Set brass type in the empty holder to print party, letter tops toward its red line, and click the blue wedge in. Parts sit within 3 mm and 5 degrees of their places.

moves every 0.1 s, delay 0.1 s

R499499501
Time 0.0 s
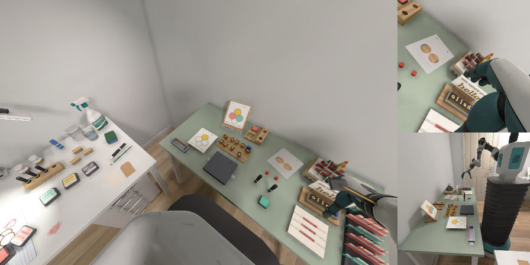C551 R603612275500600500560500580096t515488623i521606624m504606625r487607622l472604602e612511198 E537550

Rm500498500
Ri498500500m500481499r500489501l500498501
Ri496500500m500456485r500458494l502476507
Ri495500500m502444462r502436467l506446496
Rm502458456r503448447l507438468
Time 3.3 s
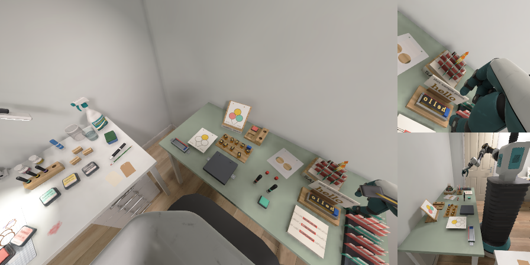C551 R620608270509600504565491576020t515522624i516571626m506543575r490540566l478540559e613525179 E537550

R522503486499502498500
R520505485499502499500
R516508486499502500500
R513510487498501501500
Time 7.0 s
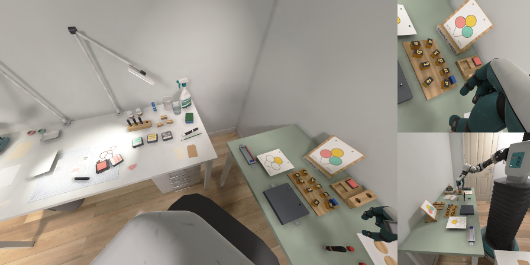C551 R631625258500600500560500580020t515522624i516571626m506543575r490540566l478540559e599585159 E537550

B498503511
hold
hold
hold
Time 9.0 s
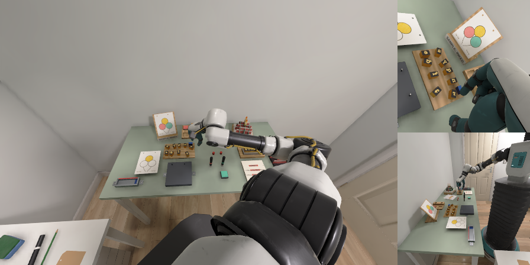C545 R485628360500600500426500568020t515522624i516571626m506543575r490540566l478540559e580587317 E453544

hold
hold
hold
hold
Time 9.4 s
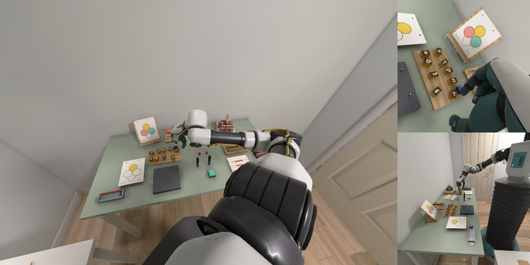C544 R476628359500600500422500562020t515522624i516571626m506543575r490540566l478540559e573587323 E449544

hold
R497500500
R493503504499502501500
R488506508498503501500
R482510510497503502500
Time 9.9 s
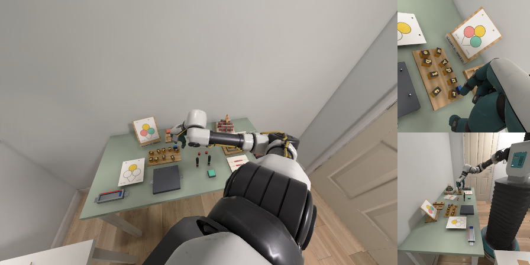C544 R475628359499600499422500563020t515522624i516571626m506543575r490540566l478540559e571593320 E449544

R475515514497504503500
R469519518496506504500
R466522520495507505500
R461526526494509506500
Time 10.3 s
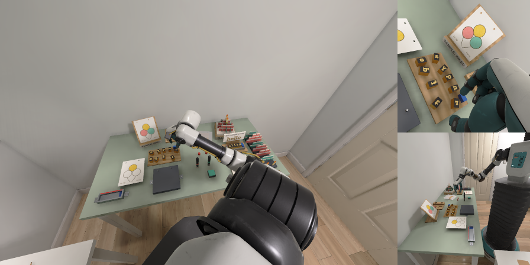C544 R466634365495600494426500568020t515522624i516571626m506543575r490540566l478540559e550617312 E449544

R451534533493512508500
R445538536493513509500
R446538535493512510500
R456532529495510508500
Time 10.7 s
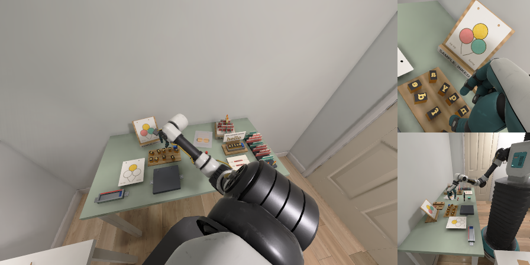C544 R448647377483597485437501577020t515522624i516571626m506543575r490540566l478540559e522624308 E449544

R474524518498507505500
R488519509500505503500
R498519503
R501514501501501501500
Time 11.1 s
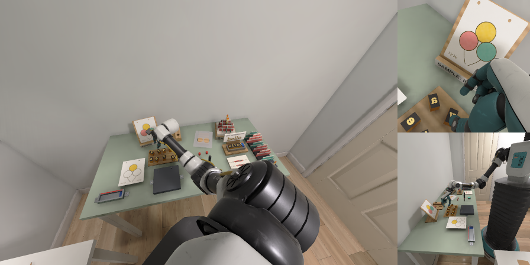C544 R435659385474595481444501583020t515522624i516571626m506543575r490540566l478540559e508621309 E449544

R501507500
hold
R500498499
hold
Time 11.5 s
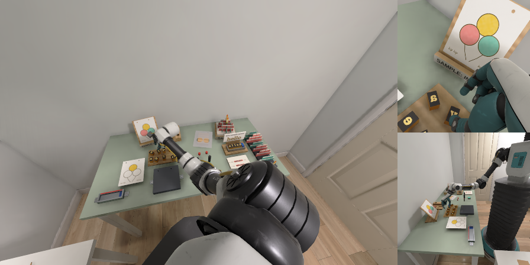C544 R434663386473595482445500584020t515522624i516571626m506543575r490540566l478540559e508621308 E449544

R501499498
R502503496
R502509495
R501517495
R501523497
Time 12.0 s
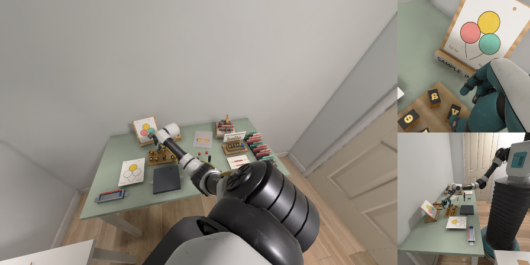C544 R435665385473595482445500584020t515522624i516571626m506543575r490540566l478540559e508622308 E449544

R501521498
R500514499
R500506499
hold
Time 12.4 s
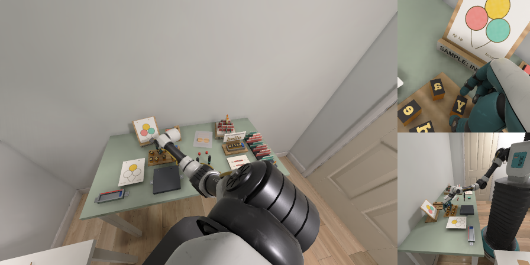C544 R435674384473595482445500584020t515522624i516571626m506543575r490540566l478540559e507622307 E449544

hold
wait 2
R500497499
R500496498
hold
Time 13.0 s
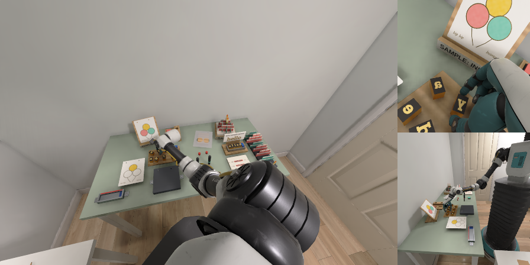C544 R435674384473595482445500584020t515522624i516571626m506543575r490540566l478540559e507622307 E449544

hold
hold
R500499499
R500500499
hold
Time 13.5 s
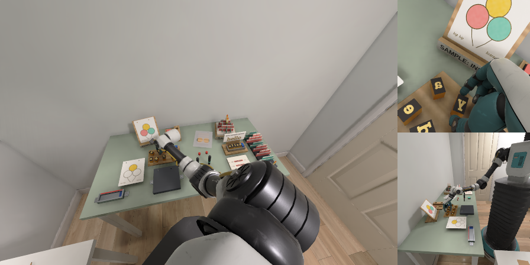C544 R435674384473595482445500584020t515522624i516571626m506543575r490540566l478540559e507622307 E449544

hold
hold
Rt500505501i499495500
hold
Rt500505500i500494500
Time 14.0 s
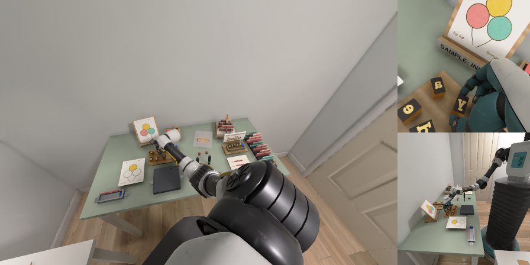C544 R435674384473595482445500584017t515524625i515569626m506543575r490540566l478540559e507622307 E449544

Rt500506500i500493500
Rt500504499i500496499
Rt501509498i501492498m500500498r500500498l500500499
Rt501513496i502488496m500500497r500500497l501500497
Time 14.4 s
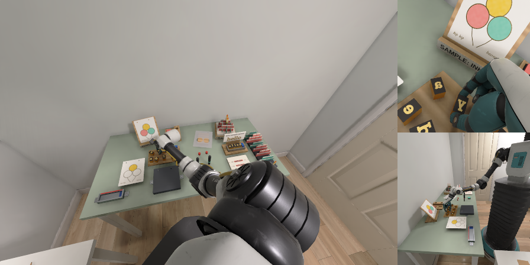C544 R435674384473595482445500584013t515527625i515566626m506543574r490540566l478540559e507622307 E449544

Rt501514496i502486496
R501494499t501515496i502485496m500500497r500500497
R501487499i502486496m500500497r500500497l501500498
R499475498500502500500m500500497l500500498
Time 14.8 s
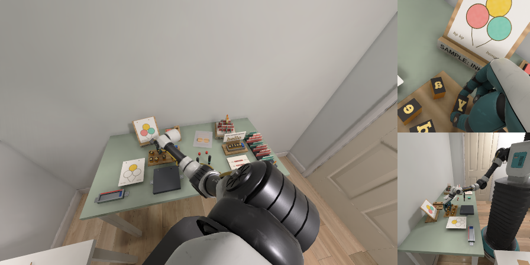C544 R435674384473595482445500584012t515528624i515565626m506544571r490540563l479540557e507622306 E449544

R496461497500505500500m500500497r500500497l500500498
R491454495500512500500m500500497r500500497l500500498
R484458492500522500500
R478471489500529500500m500500497r500501497l500501498
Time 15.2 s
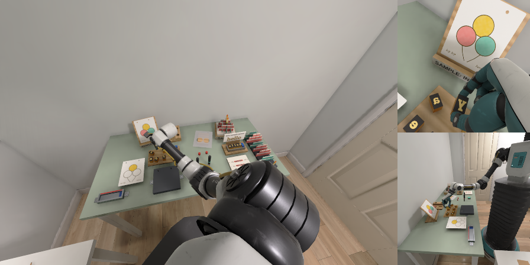C544 R433659383471595485455500590012t515528624i515565626m506544567r490540559l479540554e507623305 E449544

R475484488500533500500
R475493487500534500500m500500497l500501498
R475497487501534500500
R478498489501529500500m500501498r500502499l500501499
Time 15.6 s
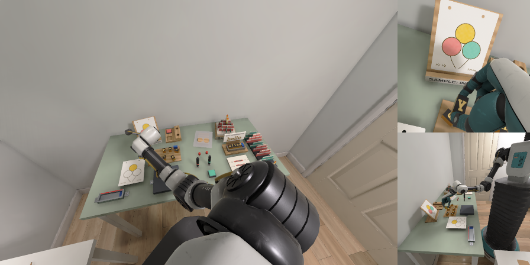C544 R423654380467595499499500600012t515528624i515565626m506544564r490540557l478541552e493623296 E449544

R485498492501520500500
R492498495500511500500
R497499497
R499498499500501500500
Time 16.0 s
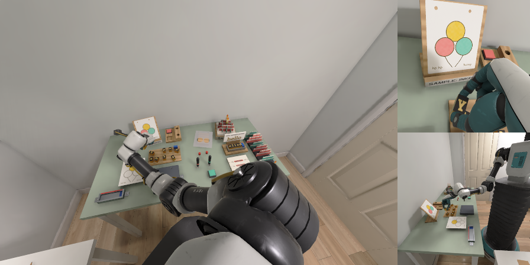C544 R418654378468595508525500597012t515528624i515565626m506545563r490542556l478542551e483619291 E449544

R500498499
hold
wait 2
B499500504
B495501515
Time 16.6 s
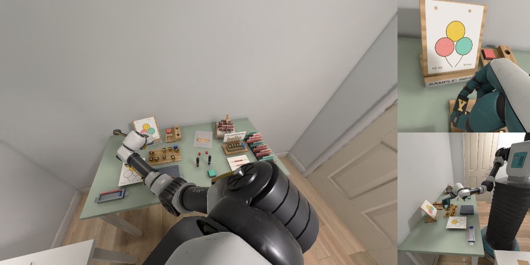C544 R418654378468595508525500597012t515528624i515565626m506545563r490542556l478542551e482618291 E449544

B489503530
B484504544
B480505555
B477506564
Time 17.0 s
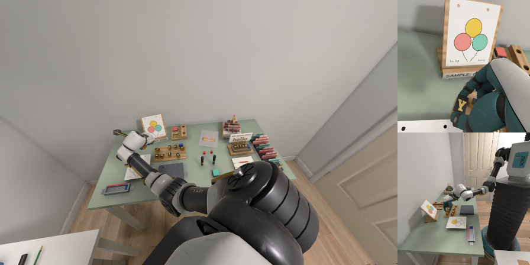C544 R418654377468595508525500597012t515528624i515565626m506545563r490542556l478542551e483619290 E449544

B475506569
B475505570
B477505566
B480505558
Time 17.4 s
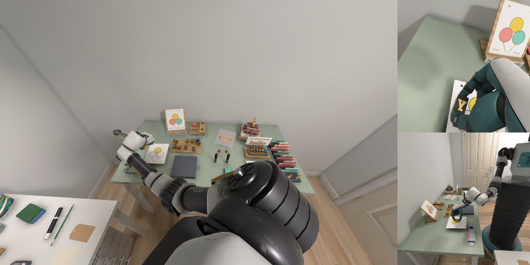C544 R418654378468595508525500597012t515528624i515565626m506545563r490542556l478542551e482619291 E449544

B483504548
B488503534
B493502520
hold
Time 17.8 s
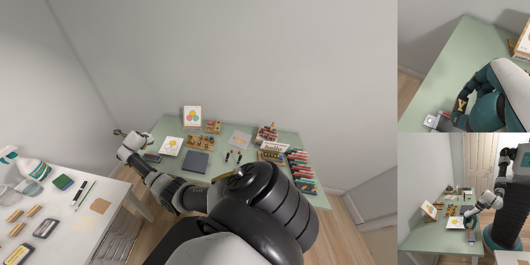C544 R418654378468594508525500597012t515528624i515565626m506545563r490542556l478542551e482618292 E449544

hold
hold
hold
hold
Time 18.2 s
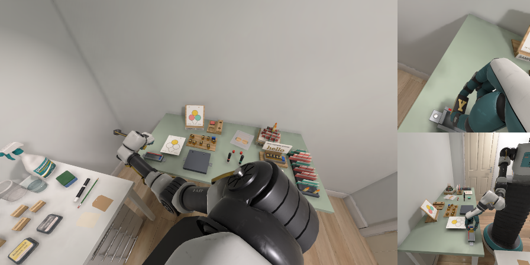C544 R418654378468595508525500597012t515528624i515565626m506545563r490542556l478542551e482618291 E449544

R501497497
hold
hold
hold
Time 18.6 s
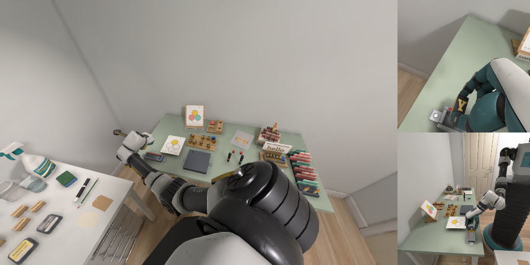C544 R418654378468595508525500597012t515528624i515565626m506545563r490542556l478542551e482619291 E449544

R499507499500501500500
R498517499
R498523498500501500500
R499521499
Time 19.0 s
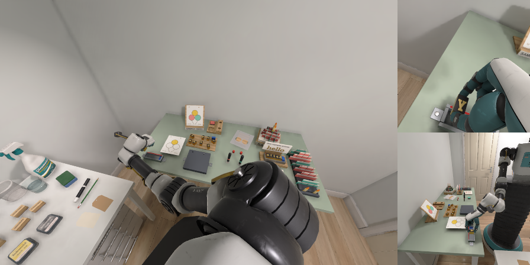C544 R417660378469595508526500597012t515528624i515565626m506545563r490542556l478542551e482618291 E449544

R500513499
R501504499
hold
hold
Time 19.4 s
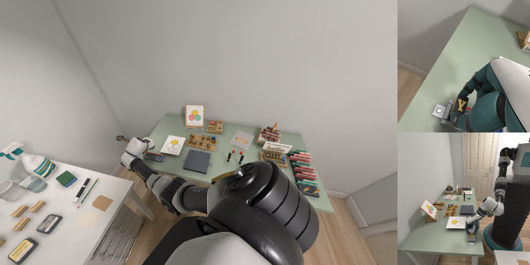C544 R417664378468595509526500597012t515528624i515565626m506545563r490542556l478542551e482619291 E449544

hold
R500504498
R500511498500501499500
R501514498
R500512499
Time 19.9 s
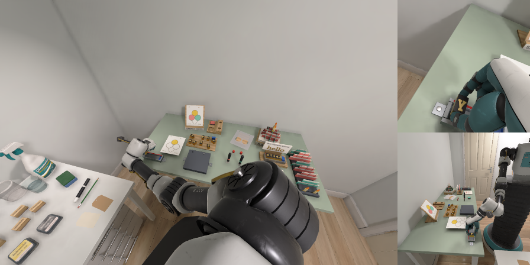C544 R417667378469595509527500596012t515528624i515565626m506545563r490542556l478542551e482618292 E449544

R500507499
hold
hold
hold
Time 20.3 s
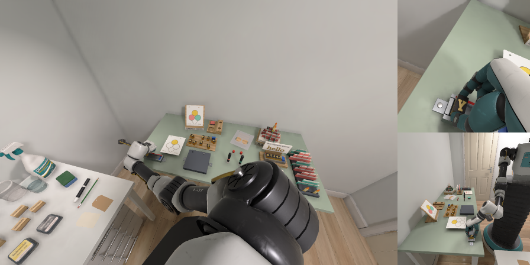C544 R417670378469595509527500596012t515528624i515565626m506545563r490542556l478542551e482618292 E449544

R500499499
R500502499500499501500t502514497r499501499
R500503499
R501504499
R500503499
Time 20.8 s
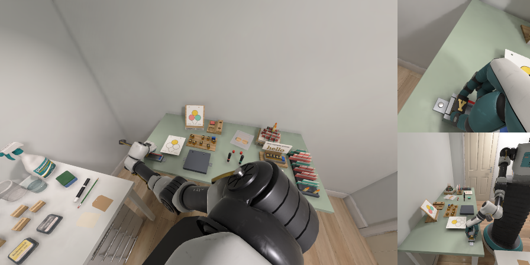C544 R417672378469595508526500597012t515528625i515565626m506545563r490543556l478542551e482618292 E449544

R500503499
R500502499
hold
hold
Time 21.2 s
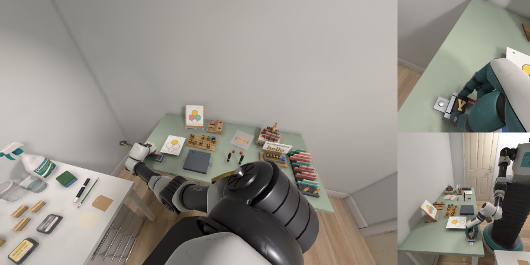C544 R417673378468594508526500597012t515528625i515565626m506545563r490543556l478542551e482618293 E449544

R500501499t502512497i502488497
Rt501504499i501496499
Rt500499500i500501500
Rt500497500i500503500
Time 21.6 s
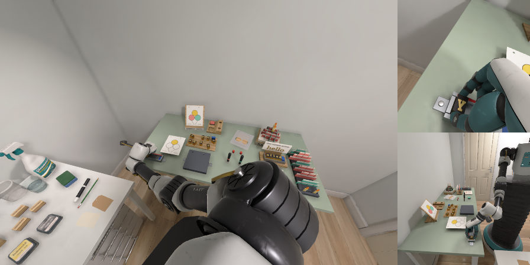C544 R417673378468594508526500597014t515527625i515566626m506545563r490543556l478542551e482618293 E449544

Rt500495500i500505500
Rt500494500i500506500m500499505r500499502l500500502
Rt500494500i500504500m500499506r500498506l500499504
Rt500497500i500501500m500500506r500499505l501497505
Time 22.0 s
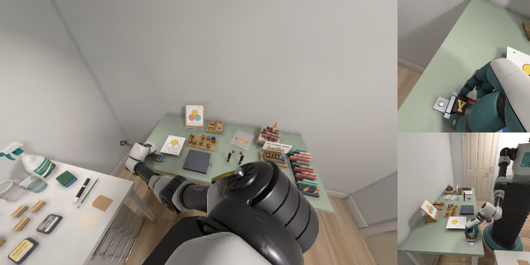C544 R417674378469595508526500597020t515522625i515572626m506544565r490542557l478542552e482618293 E449544

R500497498500500500500m500500506r500499503l501498505
R500490498t500501500m500500506r501498504l500500503
R502482499m500500502l500500503
R512474501500499499500m500500502r500499503
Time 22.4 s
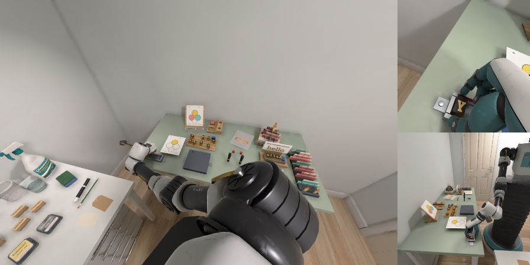C544 R417672378469595508526500597022t515521625i515572626m506543573r490540563l478540557e482618293 E449544

R527471504499497497500r500501503l501499502
R546479508499494495500r500501501
R562489511499492494500r500501501
R572496512499491493500m500500501
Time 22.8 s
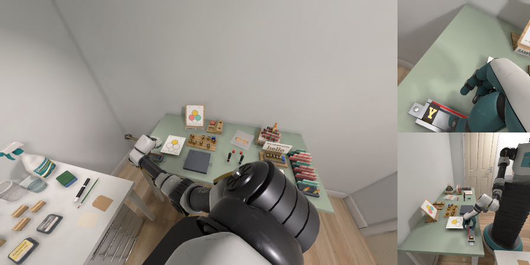C544 R431664380472596506521500598021t515522625i515572626m506543574r490540566l479539560e490622292 E449544

R573497513499491493500
R573498513499491493500
R572498512499491493500
R572497512500491493500
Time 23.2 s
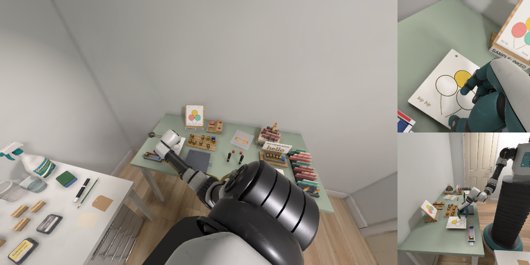C544 R460663386481598501508500600021t515522625i515572626m507543574r490540566l479539560e514628297 E449544

R572497512500492493500
R573498512500492493500
R572498513500491493500
R571498512500491493500
